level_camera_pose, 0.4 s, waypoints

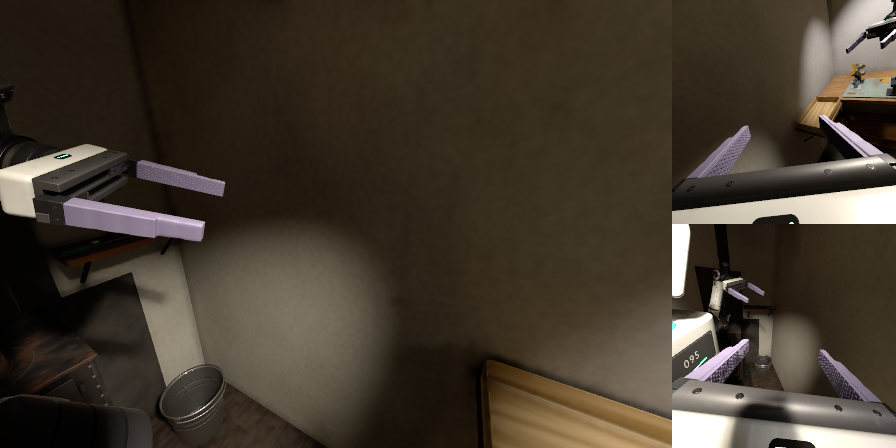R 261 91 54, -61 22 76, 79 3 62, 128. L -184 79 328, 91 30 27, 22 20 -95, 128. Base. Head 49 18. Camera 604, 0 31 95, 100 0 0
R565523263439522576579503562128 L454520332591530527522520405128 B500500500 E500500

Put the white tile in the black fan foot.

B516500462
